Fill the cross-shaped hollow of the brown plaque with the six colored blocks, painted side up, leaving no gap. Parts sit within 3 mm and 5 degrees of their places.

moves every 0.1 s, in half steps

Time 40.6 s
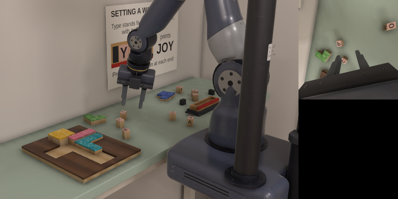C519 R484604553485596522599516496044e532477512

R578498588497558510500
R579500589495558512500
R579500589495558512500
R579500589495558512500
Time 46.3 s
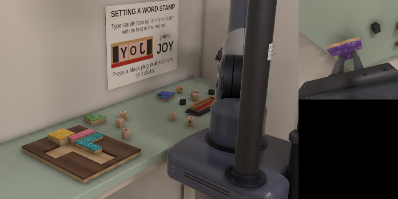C519 R574609655479593529419500442026e572510565

R455470445500482500500
R442482429500476500500
R434492417500474500500
R432498415500474500500
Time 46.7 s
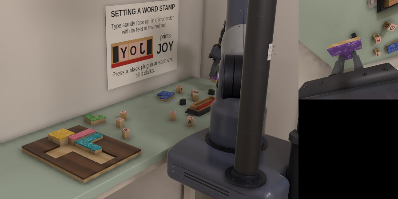C519 R562604640475593526429500429026e567499557

R431500414499472502500
R431500414497472500500
R432498415498474499500
R432498415500472500500
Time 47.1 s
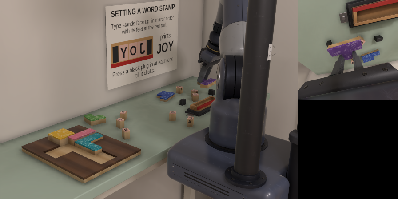C519 R547604622471594520445501417026e560491548

R431498414499472502500
R431498414499472502500
R431498414499472502500
R432498415500474500500
